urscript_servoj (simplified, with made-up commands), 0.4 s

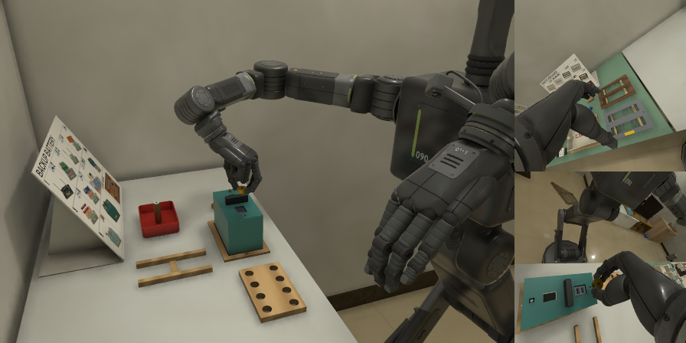R joints 96 52 -96 85 130 -98 -102, 410 -260 176, 0 0 -100, -73 68 0, 16, tips 15 31 124, 23 62 126, 5 63 125, -10 43 56, -22 42 50. L joints 88 62 -49 118 77 -102 48, 419 282 339, 0 0 -100, -100 0 0, 96, tips 15 12 123, 21 -106 124, 4 -106 125, -13 -107 122, -28 -104 102. Torso joints 355. Base. Camera 751 561 627, -38 -82 -42, -91 42 0
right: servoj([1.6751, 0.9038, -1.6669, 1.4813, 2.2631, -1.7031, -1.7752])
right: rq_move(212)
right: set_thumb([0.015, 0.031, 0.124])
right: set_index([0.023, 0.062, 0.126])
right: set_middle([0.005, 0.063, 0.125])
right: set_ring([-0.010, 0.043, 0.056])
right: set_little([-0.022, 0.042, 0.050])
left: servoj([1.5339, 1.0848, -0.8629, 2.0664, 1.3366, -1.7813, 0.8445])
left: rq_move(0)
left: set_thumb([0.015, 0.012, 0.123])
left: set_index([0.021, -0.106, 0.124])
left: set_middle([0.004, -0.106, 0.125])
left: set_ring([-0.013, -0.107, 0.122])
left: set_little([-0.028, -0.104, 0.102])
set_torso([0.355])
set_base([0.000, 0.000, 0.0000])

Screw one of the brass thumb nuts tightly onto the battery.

right: servoj([1.6601, 0.8284, -1.6821, 1.4499, 2.2516, -1.7161, -1.8427])
right: rq_move(252)
right: set_thumb([0.017, 0.045, 0.120])
right: set_index([0.022, 0.054, 0.123])
right: set_middle([0.005, 0.056, 0.123])
left: servoj([1.5388, 1.0839, -0.8603, 2.0647, 1.3404, -1.7854, 0.8441])
set_torso([0.353])
